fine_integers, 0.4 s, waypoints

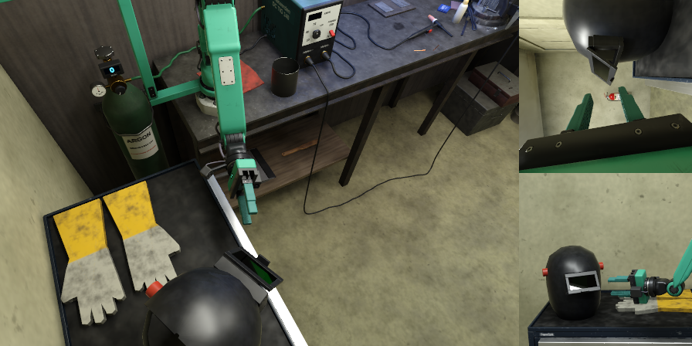R 575 -169 174, 96 -28 -7, -13 -20 -97, 44. Camera 908 -338 854, -51 29 -81, 47 88 2
57481,-16886,17353,-13067,13785,-15340,4401

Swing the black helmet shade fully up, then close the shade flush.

58770,-17312,16958,-10667,14170,-14163,4401
